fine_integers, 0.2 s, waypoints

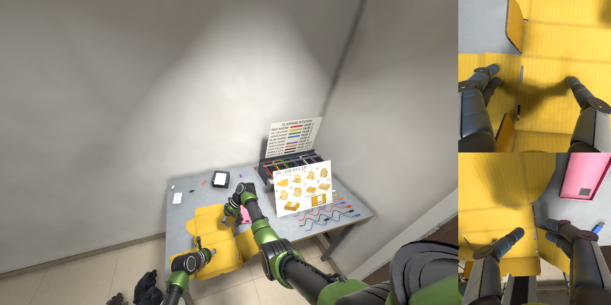R 597 -149 900, -14 0 -99, 3 -100 -1, 33, tips 0 -26 145, 12 25 146, -12 25 147. L 506 38 841, 48 5 -87, 3 -100 -5, 110, tips 0 64 146, 12 -63 146, -12 -63 147. Base. Head -13 37. Camera 115 -19 1776, 78 -18 -60, -22 -98 0
59681,-14922,89968,-31299,-540,2180,3342,0,-2558,14537,1152,2503,14622,-1151,2485,14685,50552,3821,84123,-29926,-275,-7693,11030,0,6435,14569,1152,-6303,14649,-1152,-6308,14673,0,0,0,-2239,6423

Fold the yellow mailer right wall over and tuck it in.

59775,-14898,89859,-31296,-540,2166,3384,0,-2552,14534,1152,2541,14631,-1151,2573,14678,50591,4036,83235,-29710,-290,-7580,9582,0,5966,14654,1152,-6295,14657,-1151,-5700,14843,-4,8,4,-2239,6423
